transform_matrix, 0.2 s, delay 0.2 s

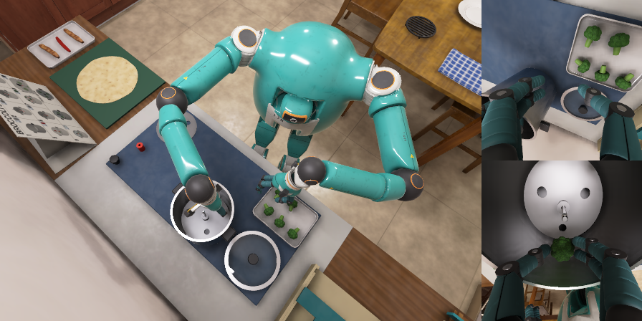R 544 -153 161, -12 7 -99, -47 -88 0, 34, tips 0 -26 145, 12 24 146, -12 27 146. L 455 12 181, 10 -30 -95, 19 94 -28, 50, tips 0 34 145, 12 -33 147, -12 -33 147. Base. Camera 731 -32 1028, -39 -10 -92, -33 94 4
right matrix: 0.875 -0.469 -0.122 0.544 -0.464 -0.883 0.070 -0.153 -0.140 -0.005 -0.990 0.161; gripper: 0.034; thumb: 0.000 -0.026 0.145; index: 0.012 0.024 0.146; middle: -0.012 0.027 0.146
left matrix: -0.977 0.185 0.104 0.455 0.147 0.942 -0.302 0.012 -0.154 -0.280 -0.948 0.181; gripper: 0.050; thumb: 0.000 0.034 0.145; index: 0.012 -0.033 0.147; middle: -0.012 -0.033 0.147
base: 0.000 0.000 0.000

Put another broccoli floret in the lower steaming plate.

right matrix: 0.876 -0.468 -0.116 0.544 -0.463 -0.884 0.070 -0.154 -0.136 -0.008 -0.991 0.131; gripper: 0.019; thumb: 0.000 -0.020 0.144; index: 0.012 0.021 0.145; middle: -0.012 0.021 0.145
left matrix: -0.849 -0.501 0.169 0.460 -0.528 0.824 -0.208 0.039 -0.035 -0.266 -0.963 0.144; gripper: 0.051; index: 0.012 -0.034 0.147; middle: -0.012 -0.035 0.147
